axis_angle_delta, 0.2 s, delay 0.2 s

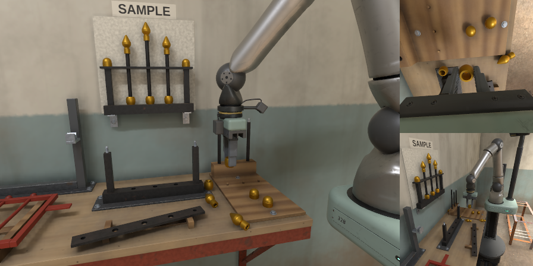R 340 -213 114, 0 0 -100, 0 100 0, 28. Base. Camera 550 364 312, -21 -96 -19, -98 21 -1

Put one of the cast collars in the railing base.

position: 9.2 -1.3 2.4; rotation: -0.01 0.00 -1.00 5.5; gripper: 0.0
base: 0.0 0.0 0.0
